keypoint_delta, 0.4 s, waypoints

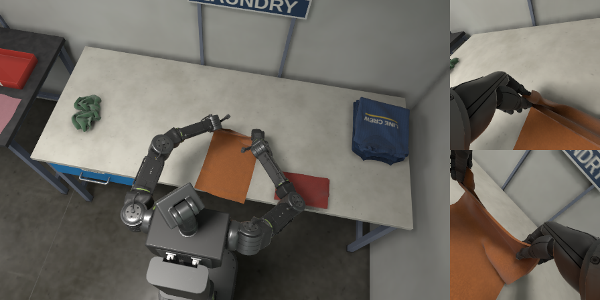R 181 1558 859, 0 96 27, 0 -27 96, 0, tips 14 33 106, 19 46 107, 4 44 107, -11 38 103, -23 40 92. L -14 1554 916, 33 94 0, 59 -21 -78, 0, tips 12 -37 105, 23 -42 105, 3 -38 104, -10 -38 102, -23 -40 92. Base. Camera 2467, 2 89 45, 100 -2 0

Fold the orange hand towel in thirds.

R491506458499499505499495513t502531487i497481492m500489494r500500500l500500500 L486505464500501499500501499t504480491i494511495m501503498r500500500l500499500 B500500500
